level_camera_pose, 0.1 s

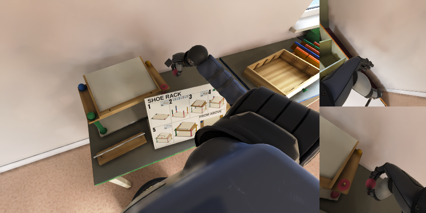R 84 504 549, -3 99 12, -29 -12 95, 25, tips 15 27 124, 23 67 125, 6 68 125, -10 42 56, -22 42 51. L -636 457 -121, -53 77 37, 63 64 -44, 78, tips 15 -1 124, 21 -93 126, 4 -93 125, -12 -94 122, -28 -95 107. Base. Head -40 56. Camera 765, 0 83 55, 100 0 0
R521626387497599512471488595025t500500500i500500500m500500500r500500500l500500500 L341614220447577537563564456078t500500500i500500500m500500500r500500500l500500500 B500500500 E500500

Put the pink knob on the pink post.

R511628381496599512467488594011t501511498i499494499m500495499 L341614220447577537563564456077m500501500l500500501
